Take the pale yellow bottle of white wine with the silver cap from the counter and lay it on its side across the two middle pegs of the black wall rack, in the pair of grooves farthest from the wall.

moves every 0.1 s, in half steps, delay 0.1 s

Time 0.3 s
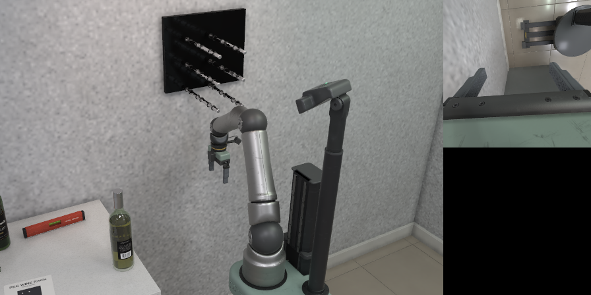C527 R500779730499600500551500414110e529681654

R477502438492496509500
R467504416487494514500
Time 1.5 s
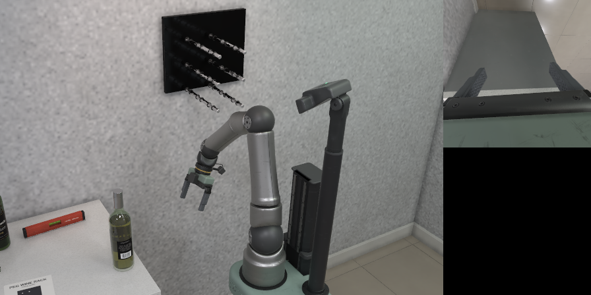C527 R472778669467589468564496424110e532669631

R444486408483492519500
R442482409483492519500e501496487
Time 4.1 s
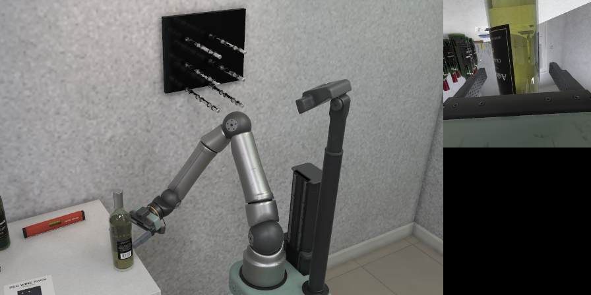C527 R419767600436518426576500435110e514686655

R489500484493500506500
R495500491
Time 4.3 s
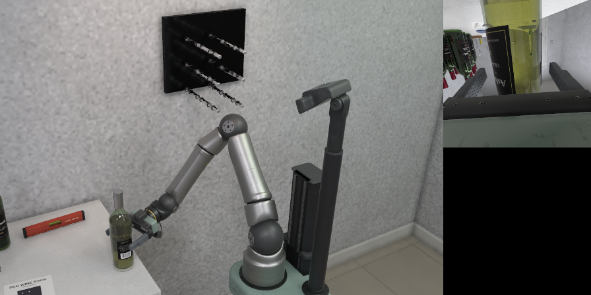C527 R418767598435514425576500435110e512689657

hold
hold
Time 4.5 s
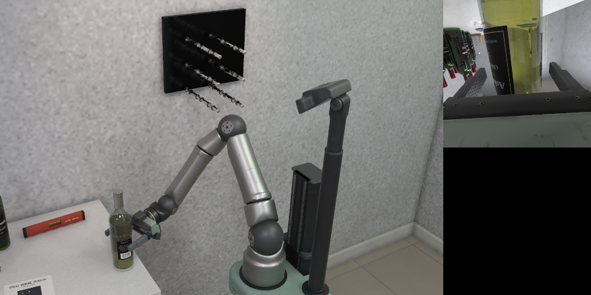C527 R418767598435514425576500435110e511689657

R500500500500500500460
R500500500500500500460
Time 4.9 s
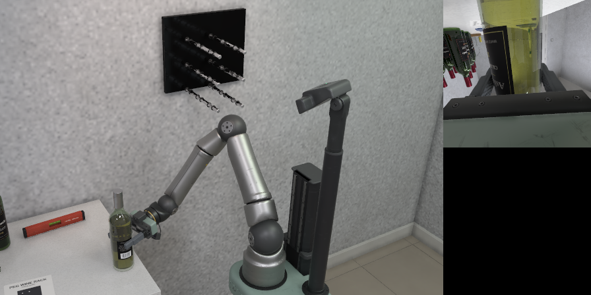C527 R418767598435514425576500435074e511689657

hold
hold
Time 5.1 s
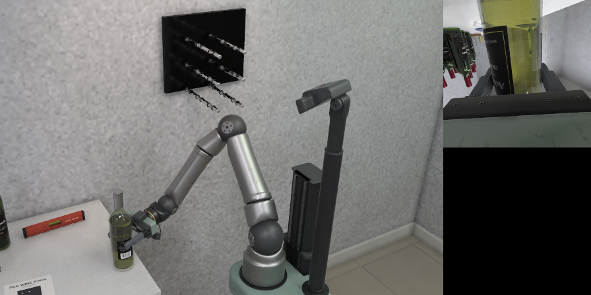C527 R418767598435514425576500435074e511689657

R500486500
R500468500
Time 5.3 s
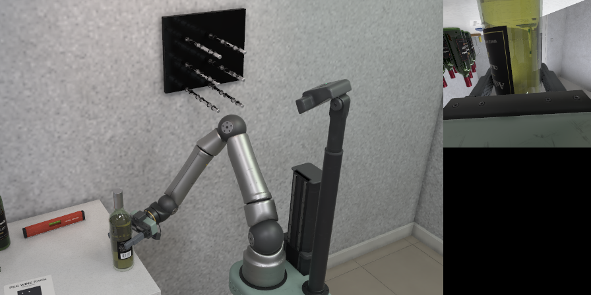C527 R418766598435514425576500435074e512688657

R500438500
R502418501
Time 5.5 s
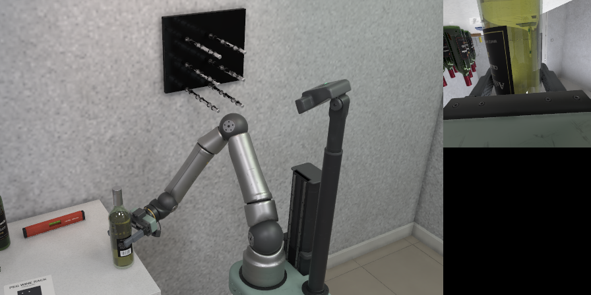C527 R418760598435515425576500435074e515684652

R502418501e540456450
R500430500e531468459
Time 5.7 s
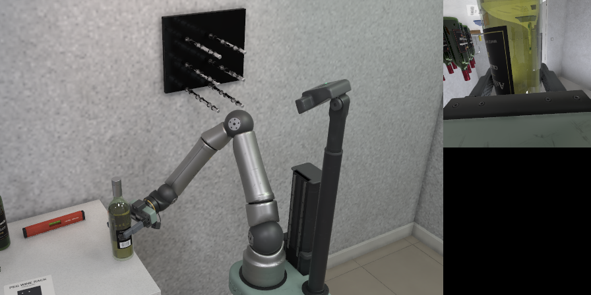C527 R418751598435515425576500435074e519678646

R499450502e519478467
R501466498
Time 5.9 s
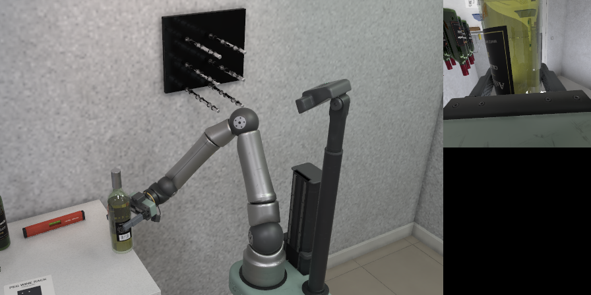C527 R418746598436515425576500435074e522676642

R500482500
hold
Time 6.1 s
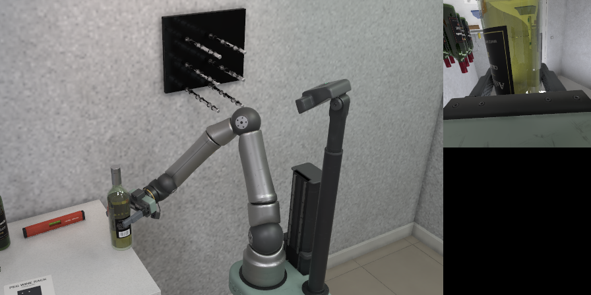C527 R418744598435514425576500435074e523675641

hold
hold
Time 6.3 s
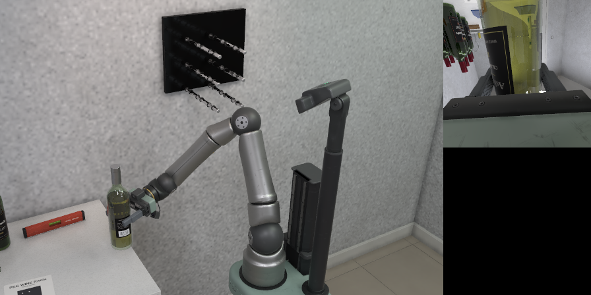C527 R418744598435514425576500435074e522675641

hold
B500504494
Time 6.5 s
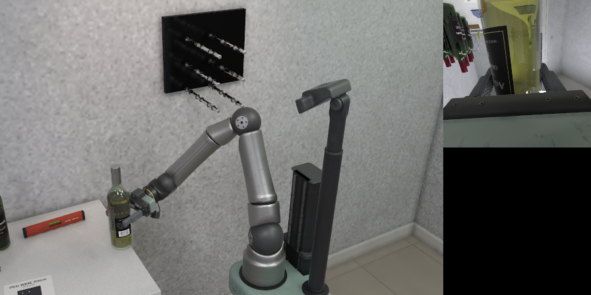C527 R418744598435514425576500435074e522675641

B500511483
B500519470
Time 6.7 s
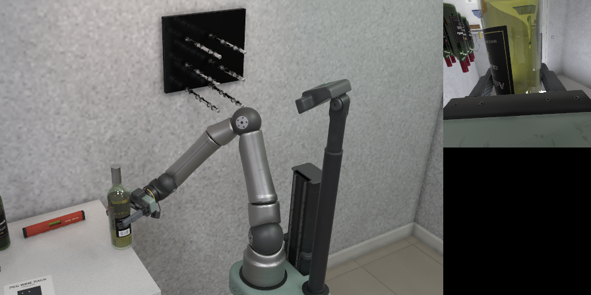C527 R418744599434514427574500433074e524675640

B499527459
B498534449
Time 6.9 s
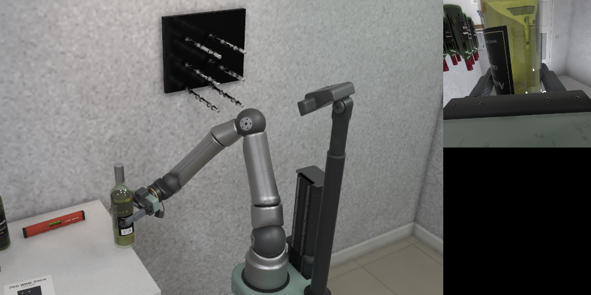C527 R421744603429514431570500429074e529675636

B497540440
B494544433
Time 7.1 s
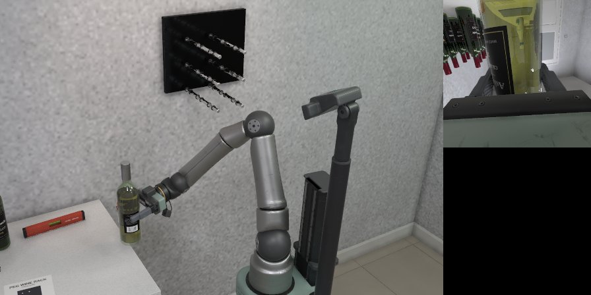C527 R427744607423514437563500423074e537675631

B491547429
B489549426
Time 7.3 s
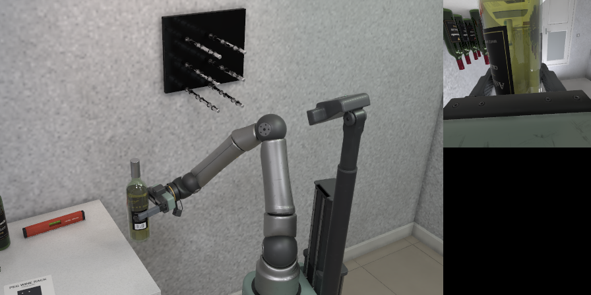C527 R435744612417514446554500416074e547675624

R501496498499500502500 B486549424
B482547425
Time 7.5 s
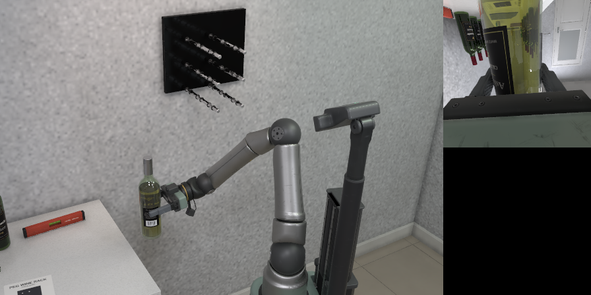C527 R445744617411514456544500410074e558675616

B481544429
B481540434
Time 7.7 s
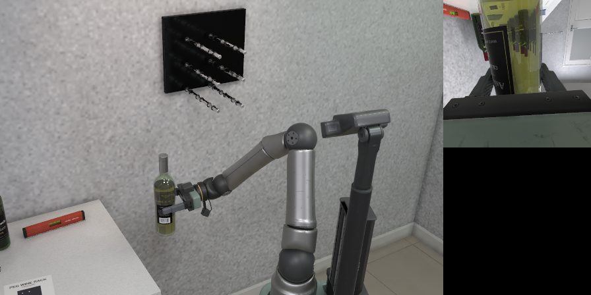C527 R457744622407514467534500406074e569675607

R497496497 B480534441
B482528449
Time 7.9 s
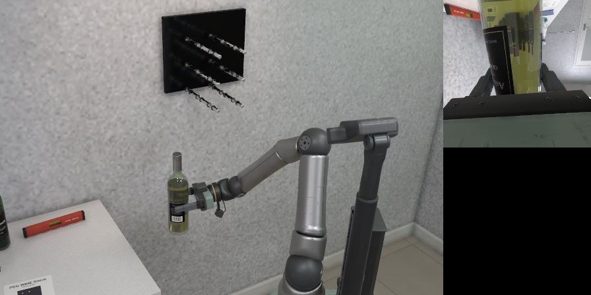C527 R467744624404514476525500403074e578675600

B485522459
B488515470
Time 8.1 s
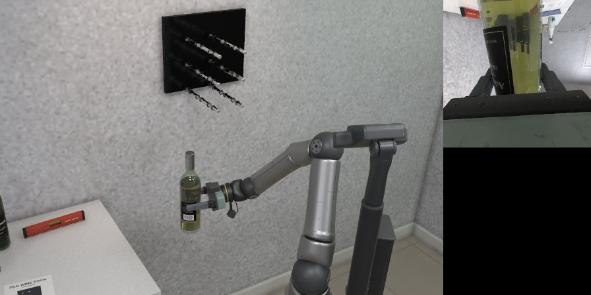C527 R475744626403514482518500402074e584675594

B493509482
hold
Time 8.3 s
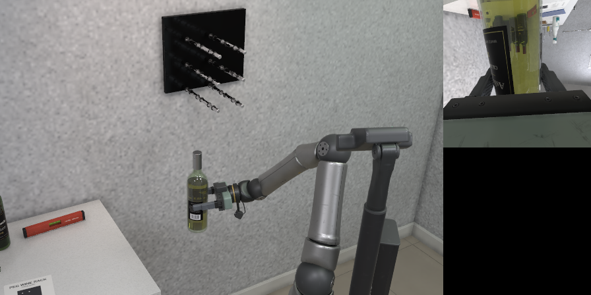C527 R480744627402514485515500401074e587675592

hold
hold
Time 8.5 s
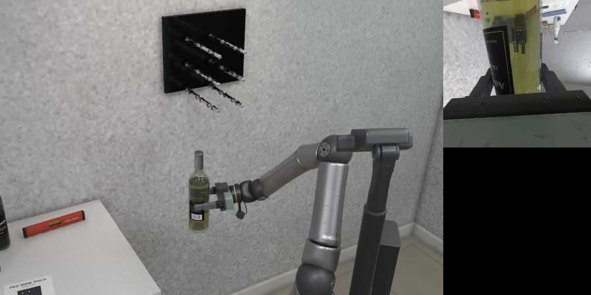C527 R479744627402514485515500401074e587675592

hold
hold
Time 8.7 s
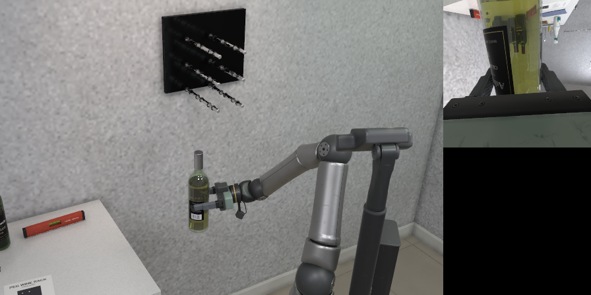C527 R479744627402514485515500401074e587675592

hold
R509478510494504504500
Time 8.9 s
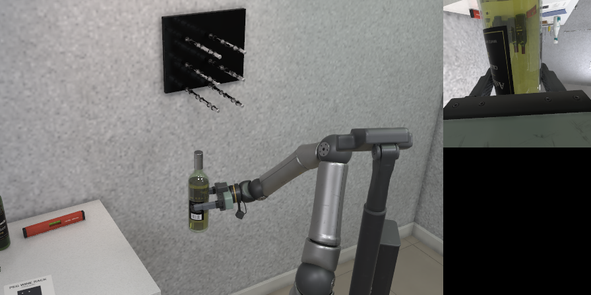C527 R479744627402514485515500401074e587675592

R516458522488508508500
R524436535481512509500
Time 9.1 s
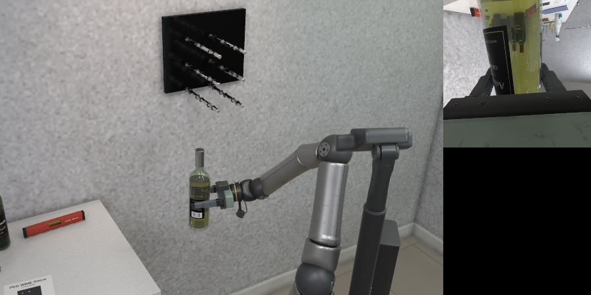C527 R481740630401511488512496401074e587674589

R529422543475516513500
R530418546474516515500
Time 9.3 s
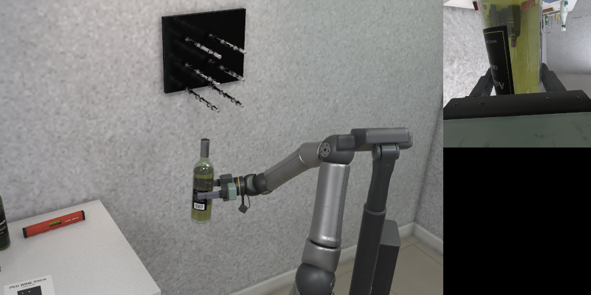C527 R484732634400506493506486401074e587671584

R529420548474516515500
R528422545474518515500e495486461
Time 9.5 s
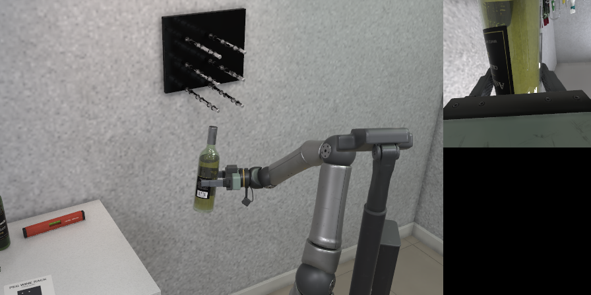C527 R487724640400500498501476403074e586670580

R529424543474518515500
R529428543472518514500
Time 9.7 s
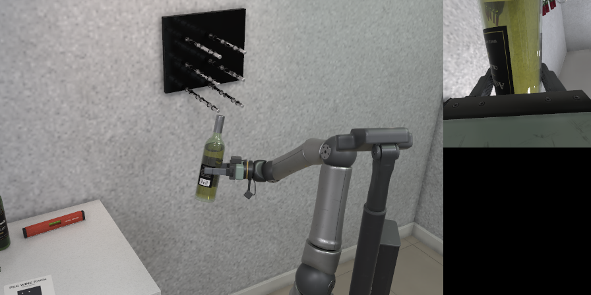C527 R490716644400495506496466406074e585668575

R527430543472518514500
R526432540474518515500
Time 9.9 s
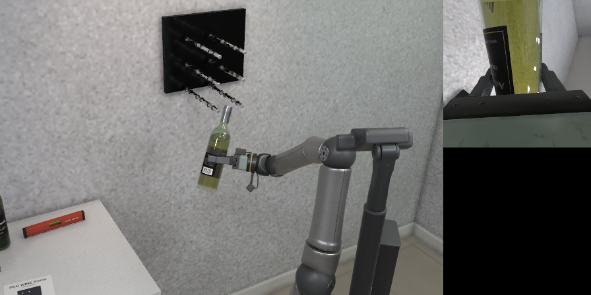C527 R493708649401492513492455411074e583666570

R528432541474518515500
R526434540474518515500
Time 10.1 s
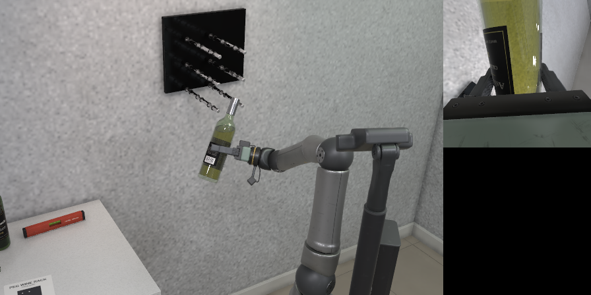C527 R496701654403488521489445417074e580665566

R527436538474518515500
R525438537474518515500
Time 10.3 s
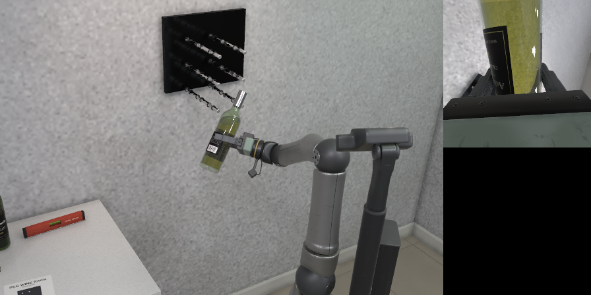C527 R499695658405486529486436424074e576664562

R525438537474518515500
R525442537472516514500
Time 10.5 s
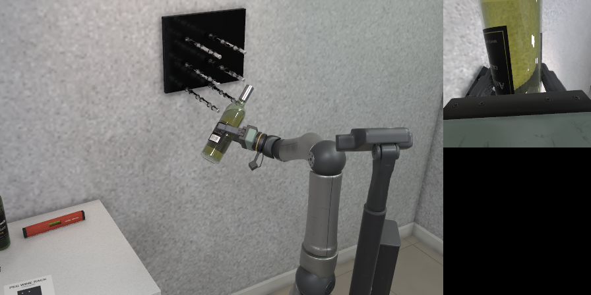C527 R502688662408484537485428433074e572664558

R526442535472516514500
R526442535474518515500
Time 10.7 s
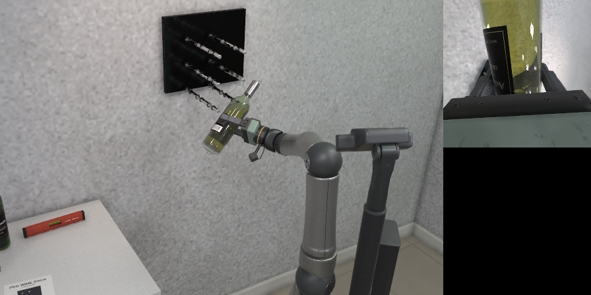C527 R505682667412484544485420442074e570664555

R525444533474518515500e467502475
R524446535473518512500
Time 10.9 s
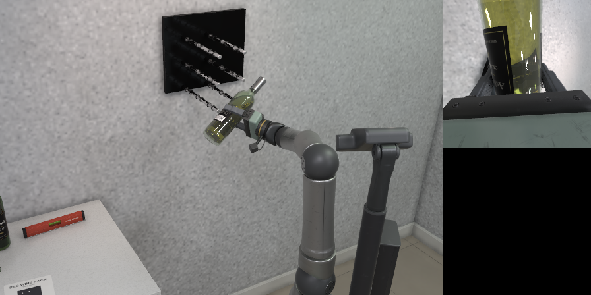C527 R508676670416485552486413452074e566664552

R524448535473518512500
R526448531474518515500
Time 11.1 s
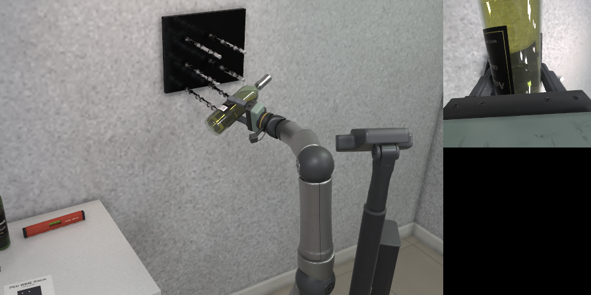C527 R510671674420487559487408463074e564664550

R526448531474518515500
R524450530474518515500
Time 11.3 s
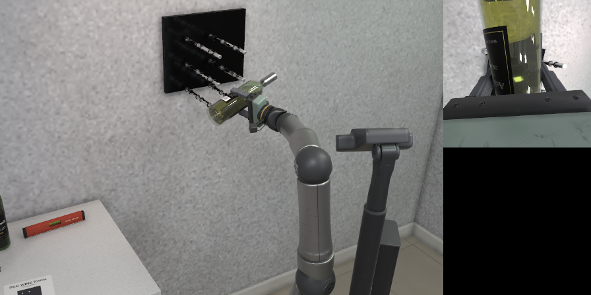C527 R513666678425490566490404473074e563664549

R524452530472516514500
R521454527475516513500
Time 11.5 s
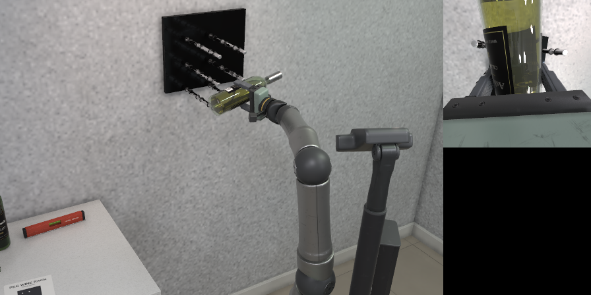C527 R515661681430494571494401485074e563664549

R522458525477514512500
R516468518483510508500
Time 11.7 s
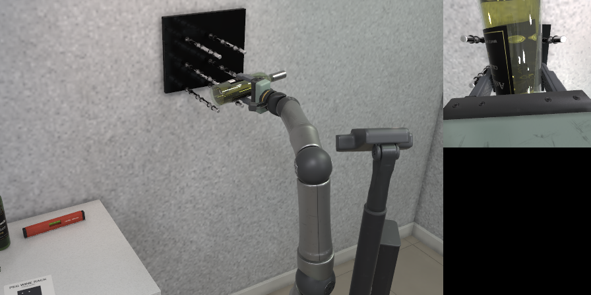C527 R517657684435497576497400494074e564664550

R514476513489508506500
R507486505
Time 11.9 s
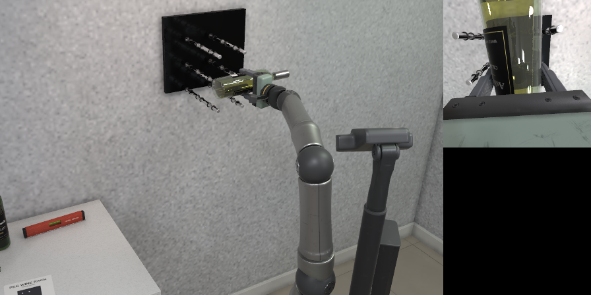C527 R519654686437500578500400500074e564664550

R500492500499502502500
hold
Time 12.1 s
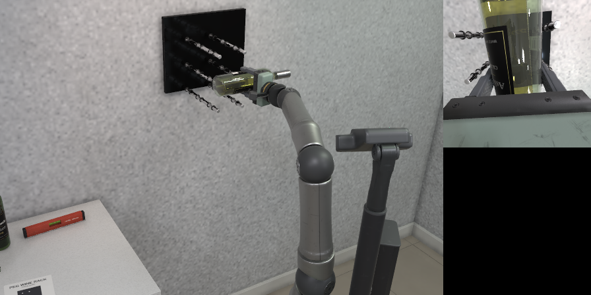C527 R519654686438500578500400500074e565664551

R499496497
R501494498
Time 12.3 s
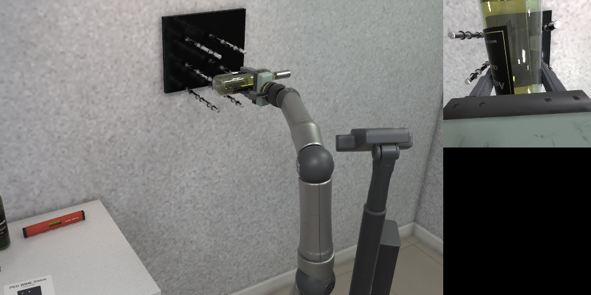C527 R519654686438500578500400500074e564664550

R498486505
R490476513
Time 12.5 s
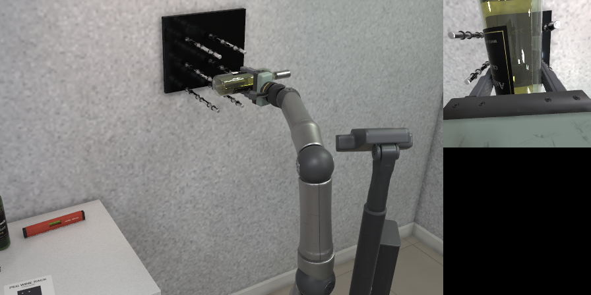C527 R519653687438500578500400500074e565664551

R483470523500498500500
R480468531
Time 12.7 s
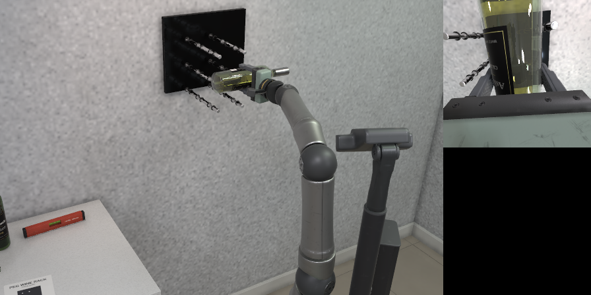C527 R517650689437501578500400501074e570664555

R477474538502498501500
R473480543
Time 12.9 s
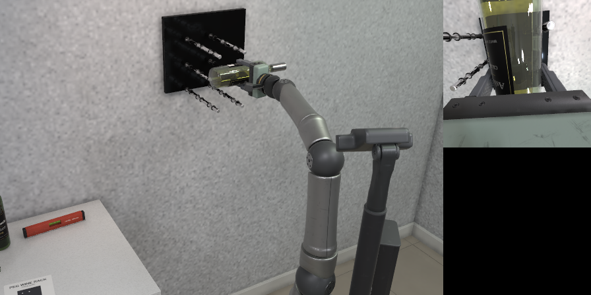C527 R514648693437501578499400500074e576665562

R470486548502500501500
R470492548
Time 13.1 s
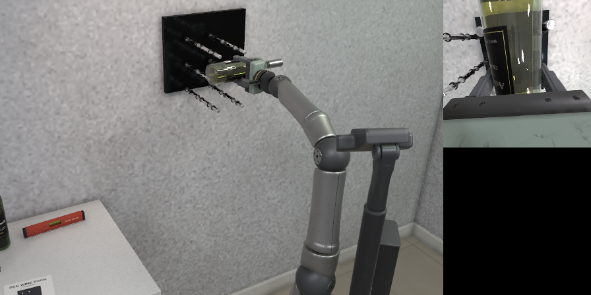C527 R511647699437500578499400500074e580666571

R471496546
R473496541
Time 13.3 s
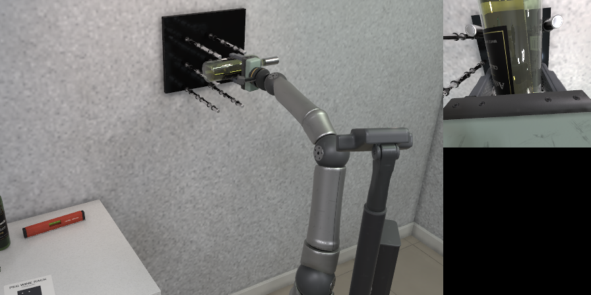C527 R508647704437500578500400500074e580668578

R479498532
R484498521
